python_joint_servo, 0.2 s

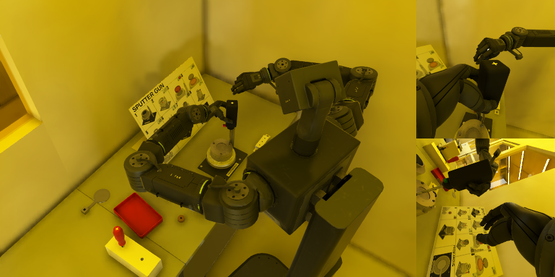R joints 55 76 -65 105 146 -32 -102, 526 -245 275, 56 35 -75, 9 88 47, 16, tips 13 25 105, 19 54 105, 6 54 105, -8 34 55, -17 32 50. L joints 79 25 -92 97 113 -28 21, 443 -129 273, -52 -57 -64, -70 72 -7, 37, tips 12 -15 104, 20 -65 105, 5 -64 105, -9 -36 47, -18 -35 43. Torso joints 846. Base. Camera -237 588 1249, 50 -44 -75, -66 -75 0
right.servo_j([0.962, 1.333, -1.140, 1.838, 2.543, -0.552, -1.781])
right.gripper.move(0.016)
right.move_thumb(0.013, 0.025, 0.105)
right.move_index(0.019, 0.054, 0.105)
right.move_middle(0.006, 0.054, 0.105)
right.move_ring(-0.008, 0.034, 0.055)
right.move_little(-0.017, 0.032, 0.050)
left.servo_j([1.385, 0.440, -1.601, 1.695, 1.978, -0.489, 0.369])
left.gripper.move(0.037)
left.move_thumb(0.012, -0.015, 0.104)
left.move_index(0.020, -0.065, 0.105)
left.move_middle(0.005, -0.064, 0.105)
left.move_ring(-0.009, -0.036, 0.047)
left.move_little(-0.018, -0.035, 0.043)
torso.move(0.846)
base.move(0.000, 0.000, 0.000)

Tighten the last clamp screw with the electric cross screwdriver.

right.move_thumb(0.013, 0.024, 0.104)
right.move_middle(0.006, 0.054, 0.106)
right.move_little(-0.018, 0.032, 0.049)
left.servo_j([1.397, 0.443, -1.598, 1.702, 1.978, -0.493, 0.381])
left.gripper.move(0.022)
left.move_thumb(0.014, -0.038, 0.098)
left.move_index(0.019, -0.051, 0.103)
left.move_middle(0.005, -0.055, 0.102)
left.move_ring(-0.009, -0.035, 0.047)
